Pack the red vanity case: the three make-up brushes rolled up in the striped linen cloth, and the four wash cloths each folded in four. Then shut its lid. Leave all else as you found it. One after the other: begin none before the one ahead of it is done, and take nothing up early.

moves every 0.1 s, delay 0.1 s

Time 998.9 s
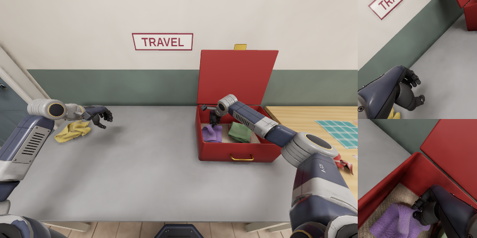C542 R557639384500599488501512599001t510534624i520549625m501551627r487547622l472549610e600583297 L412609357504599513475514404030t515476624i521431626m504431625r487430622l472428609e384594257 E500542

R501514506504500500500e496509500
R501514505504500500500e497508500
R500512503503500500500e498506499
R500508501502501501500
R501503500
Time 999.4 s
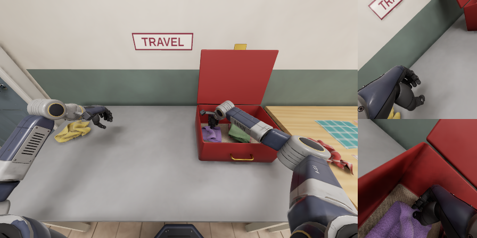C542 R557645388500600494501506600001t510534624i520549625m501551627r487547622l472549610e599586297 L412609357504599513475514404030t515476624i521431626m504431625r487430622l472428609e384594257 E500542

R501501499501500500500
hold
hold
hold
R500501498501500500500
R500501497502500500500t507523492i500491496m503494496r500505500l499504500
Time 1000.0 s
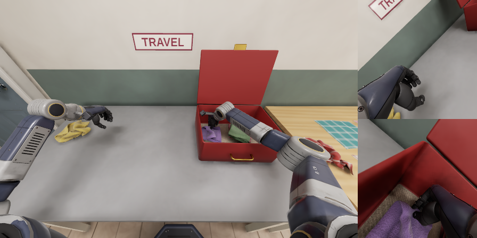C542 R557646388500600495501505600001t510534624i520549625m501551627r487547622l472549610e599587297 L412609358504599513475514404030t515476624i521431626m504431625r487430622l472428609e384594257 E500542

R501501497502500500500t506506498i501506500m502507499r500514501l499512501
R500500497502500500500t505494500i500516501m502514499r499518500l500519500
R500500497503500500500t505491500i499517500m501514499r500513500l501515500
R500500497t505489500i499515498m502512498r500509499l501507499
Rt503491500i499507499m501505499l501504499
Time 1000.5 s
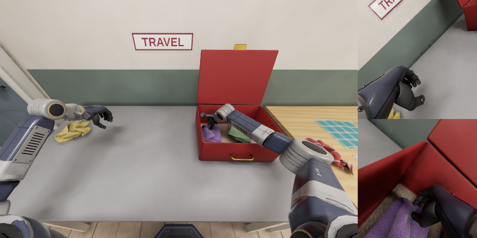C542 R557646387500600499501501600023t515528624i521567625m504567626r487565622l472567610e601588295 L412609358504599513475514404030t515476624i521431626m504431625r487430622l472428609e384594257 E500542

Ri500501500m501501500
Rt501496501
Rm500499500
R500500499501500500500t500499501i500499500
hold
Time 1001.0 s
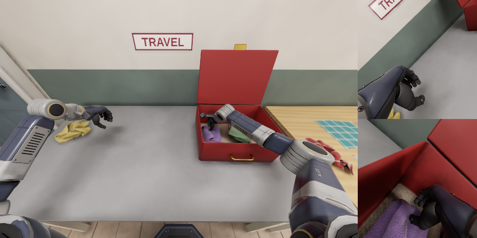C542 R557646387500600500501500600030t517523624i521568625m504568625r487568621l473570609e601588295 L412609357504599513475514404030t515476624i521431626m504431625r487430622l472428609e384594257 E500542

Rt499501500
hold
Rt499501500
Rt499501500
Rt499502500
Rt499502500
R501498499t499502500
R501493499
R501488499
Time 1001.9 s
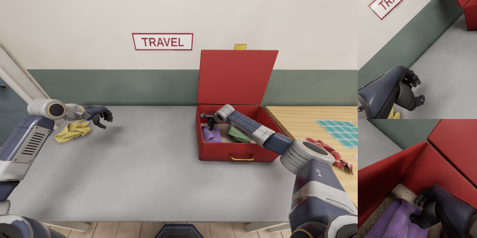C542 R557645387500600500501500600027t515526624i521568625m504568625r487568621l473570609e601587295 L412609358504599513475514404030t515476624i521431626m504431625r487430622l472428609e384594257 E500542

R501481498
R501476498
R501475498500498500500
R501476497500496501500e505487500
R501477495501493501500
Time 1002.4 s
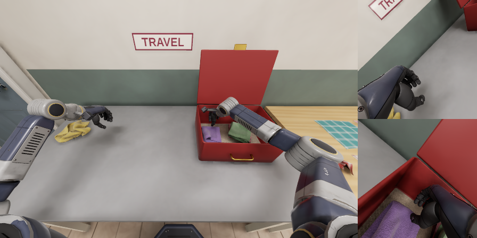C542 R557633386500600500498500600026t515526624i521568625m504568625r487568621l473570609e604582294 L412609357504599513475514404030t515476624i521431626m504431625r487430622l472428609e384594257 E500542

R502476493501490500500
R503476491501488500500
R503477489501488500500
R504478486501488500500
R505479486501489501500
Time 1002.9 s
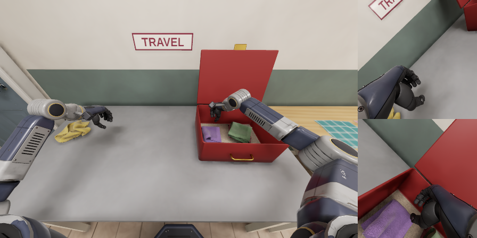C542 R558620381500600502476498597026t515526624i521568625m504568625r487568621l473570609e610578290 L412609357504599513475514404030t515476624i521431626m504431625r487430622l472428609e384594257 E500542

R504483488501491501500e509494492
R502489491500494500500
R501495495500497500500
R500498498
hold
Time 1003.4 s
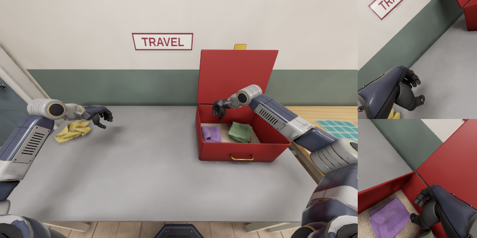C542 R559615377499600503467497594026t515526624i521568625m504568625r487568621l473570609e613577287 L412609358504599513475514404030t515476624i521431626m504431625r487430622l472428609e384594257 E500542

hold
hold
R501492495501501500500t500495500i500505500m500505500r500505500l500505500
R500483491502502501500
R499476487502503501500i500504500
R499473484503504501500
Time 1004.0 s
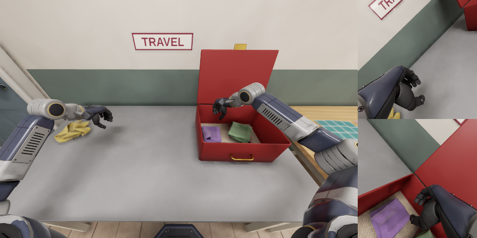C542 R559609374498600505470494595035t515522624i521572625m504572625r487572621l472574609e615574285 L412609357504599513475514404030t515476624i521431626m504431625r487430622l472428609e384594257 E500542

R498473482503504501500e508486492
R497476480503504501500
R495479479502504501500
R493481478502503501500
R491483476501503500500
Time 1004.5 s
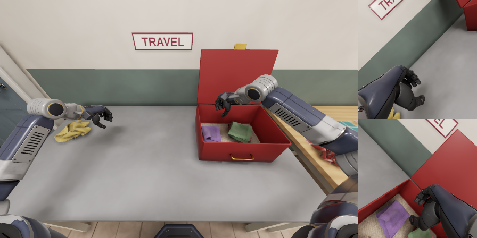C542 R556596364497599511477488597036t515522624i521572625m504573625r487573621l472575609e619568280 L412608358504599513475514404030t515476624i521431626m504431625r487430622l472428609e384593258 E500542

R488485475501503500500
R486486474501504500500
R484488473501504500500e501486499
R486491477
R491496484500501500500
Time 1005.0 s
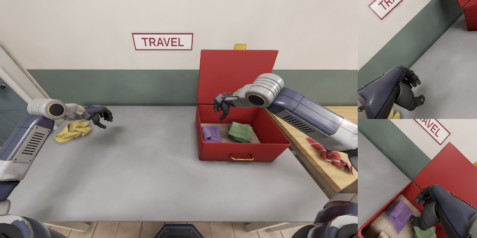C542 R549590351498599514483486598036t515522624i521572625m504573625r487573621l472575609e620563278 L412609358504599513475514404030t515476624i521431626m504431625r487430622l472428609e384594258 E500542

R496498492
R499499497
hold
hold
B500501500
B500507500
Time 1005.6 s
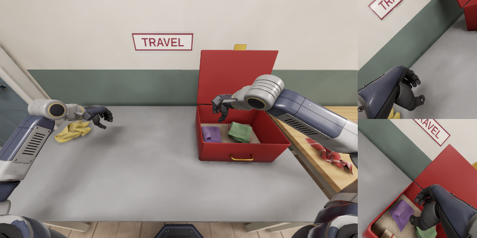C542 R547589349498599513483486598036t515522624i521572625m504573625r487573621l472575609e620563279 L412609358504599513475514404030t515476624i521431626m504431625r487430622l472428609e384594258 E500542

B501519500
B502532499
B502544499
B502552499
B502557500
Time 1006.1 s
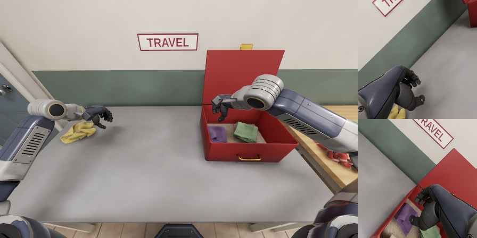C542 R547589349498599513483486598036t515522624i521572625m504573625r487573621l472575609e615563279 L412609358503599513475514404030t515476624i521431626m504431625r487430622l472428609e380594258 E500542

B502557499
B502555499
B502549499
B502540500
B502529500
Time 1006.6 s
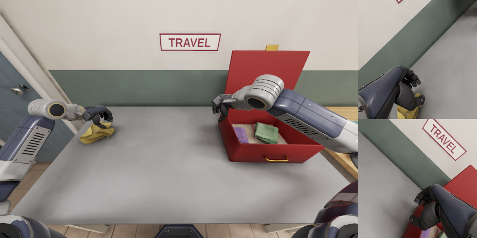C542 R548589349498599513483487598036t515522624i521572625m504573625r487573621l472575609e619563279 L413609358504599513475514404030t515476624i521431626m504431625r487430622l472428609e383594258 E500542

B501516500
hold
hold
hold
hold
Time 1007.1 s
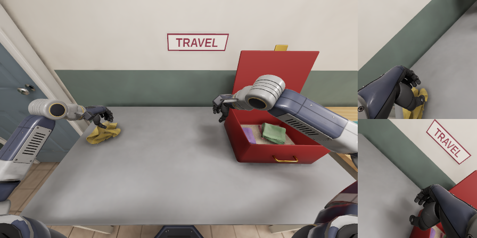C542 R548589349498599513484486598036t515522624i521572625m504573625r487573621l472575609e620563278 L413609358504599513474514404030t515476624i521431626m504431625r487430622l472428609e384594258 E500542

hold
hold
hold
hold
L496502503500498500500
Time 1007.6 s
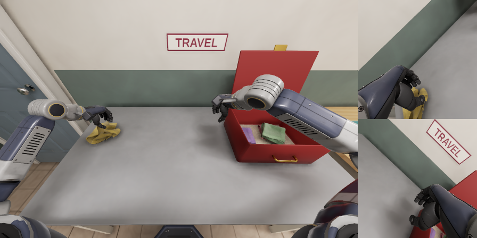C542 R548589349498599513483487598036t515522624i521572625m504573625r487573621l472575609e620563279 L412609358504599513475514404030t515476624i521431626m504431625r487430622l472428609e384594258 E500542

L489505507499497500500
L483509511499495500500
L480511514499494501500
L479512514499494501500
L478511515499493501500
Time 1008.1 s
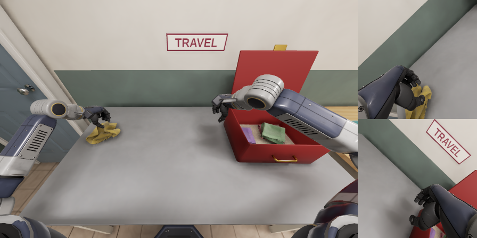C542 R548589349498599513483486598036t515522624i521572625m504573625r487573621l472575609e620563278 L404614363502599512483512402030t515476624i521431626m504431625r487430622l472428609e385594261 E500542

L478511515499493500500
L478511514499494500500e502495511
L478511514499493501500
L479510514499493501500
L484508511500495501500
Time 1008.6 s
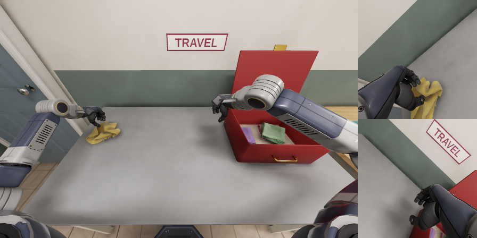C542 R548589349498599513483486598036t515522624i521572625m504573625r487573621l472575609e620563278 L392621372501600509495509401030t515476624i521431626m504431625r487430622l472428609e387592267 E500542

L489505507500497500500
L494502503500498500500
hold
hold
hold
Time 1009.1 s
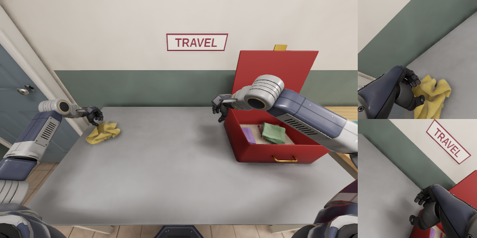C542 R548589349498599513483486598036t515522624i521572625m504573625r487573621l472575609e620563278 L387623375500600509500509400030t515476624i521431626m504431625r488430622l472428609e388592269 E500542

hold
L504503501500500502500
L509506504499500504500
L513509506499500505500
L514512507499500506500
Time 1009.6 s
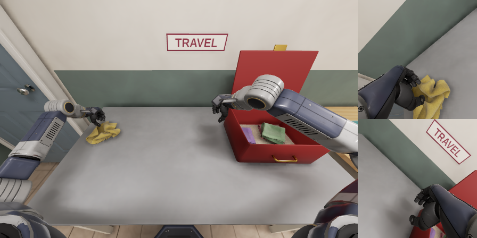C542 R548589349498599513483486598036t515522624i521572625m504573625r487573621l472575609e620563278 L390626377495600508499508400030t515476624i521431626m504431625r487430622l472428609e389592271 E500542

L514515507499500507500
L514515506498499507500
L514515505498499507500e505499510
L513515504499500507500
L512515503499500505500
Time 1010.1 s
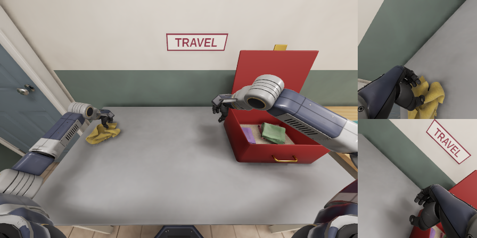C542 R547589349498599513483486598036t515522624i521572625m504573625r487573621l472575609e620563278 L397634381482598505499504400030t515476624i521431626m504431625r487430622l472428609e391593275 E500542

L511517502499500503500
L510518502500500502500
L508518501
L505518500
L502519499
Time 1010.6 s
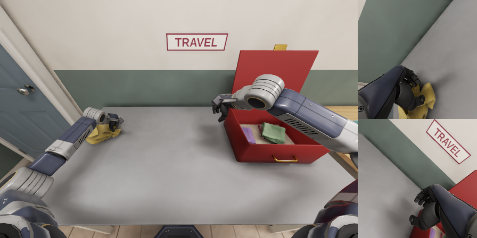C542 R547589349498599513483486598036t515522624i521572625m504573625r487573621l472575609e620563278 L402644382479598504499504400030t515476624i521431626m504431625r487430622l472428609e395597277 E500542

L501515499
L501511499e502501501
L500507499
hold
Lt503500501
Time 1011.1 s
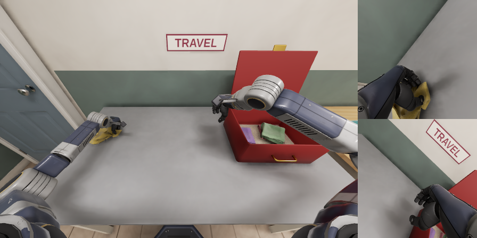C542 R547589349498599513483486598036t515522624i521572625m504573625r487573621l472575609e619563279 L402649383479598504499504400030t513476624i521431626m504431625r487430622l472428609e395599278 E500542

hold
Lt504500501
L499504498
L499503498t505500501
L499502498
Lt505500500
hold
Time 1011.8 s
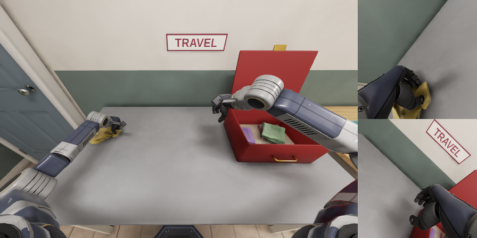C542 R547589349498599513483486598036t515522624i521572625m504573625r487573621l472575609e620563279 L402648382479598504499504400029t514475625i521431626m504431625r487430622l472428609e395598277 E500542

Lt505501500
hold
L501503499
Lt503496500i500505500m500503500r500505500l500504500
Lt501495500m500504500l500505500
Li500506500r500505500l500505500
L500502499t501495500i500506500m500504500r500506500l500505500
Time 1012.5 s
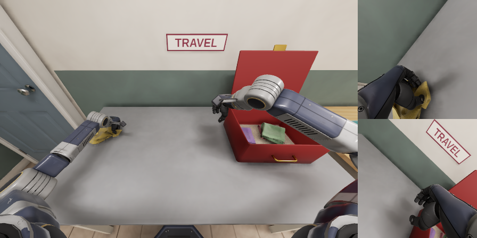C542 R547589349498599513483486598036t515522624i521572625m504573625r487573621l472575609e620563279 L402648382479598504499504400023t514473624i521436626m504434625r488435622l472433609e395598278 E500542

Lt501495500i500506500m500504500r500505500l500505500
Li500506500m500504501r500506500l500505500
Lt501495500i500506500m500504501r500506500l500504500
Lt502494499i500507499m500505500r500506500l500505500
Lt502495499i500508499m500506499r500506499l500504500
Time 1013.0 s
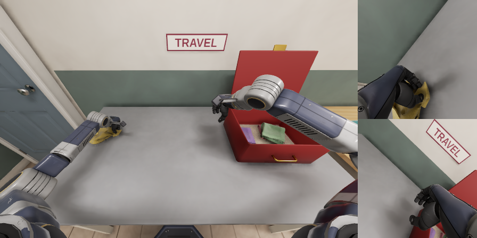C542 R547589349498599513483486598036t515522624i521572625m504573625r487573621l472575609e620563279 L402648382479598504499504400014t513470625i521443626m504440626r487442622l472440609e395598278 E500542

Lt502498499i500508499m500506499r500507499l501505500
Lm500505500r500506499l501505500
Li500507498m500504500r500506500l500505500
Lm500504500r500506500l500504500
Lm500505500l500505500
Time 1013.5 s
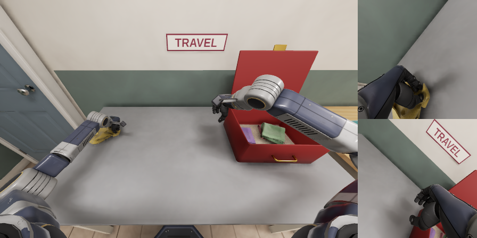C542 R547589349498599513483486598036t515522624i521572625m504573625r487573621l472575609e620563279 L402648382479598504499504400007t513471624i522450625m504448625r487449622l472447609e395598277 E500542

hold
Lm500505500
Lt503485496i499506497m500502498r501502499
Lt504472490i498512494m500505496
Lt506463484i498517492m501507495
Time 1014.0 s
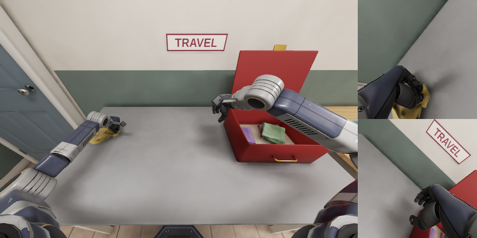C542 R547589349498599513483486598036t515522624i521572625m504573625r487573621l472575609e620563279 L402648382479598504499504400000t514467623i521452624m504452624r487452622l472451609e395598277 E500542

hold
Lt506472487i499519491
L499501498i499518491m500508496
hold
hold
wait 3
